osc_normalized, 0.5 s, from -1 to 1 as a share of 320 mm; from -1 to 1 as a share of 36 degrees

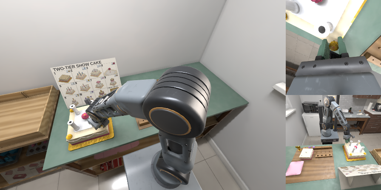R 354 267 143, 27 21 -94, 60 -80 0, 27. Base. Camera 14 141 682, 63 -21 -75, -32 -95 0

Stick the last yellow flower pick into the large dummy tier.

[-0.003, 0.007, -0.038, -0.012, 0.004, 0.000, 0.56, 0.000, 0.000, 0.000]
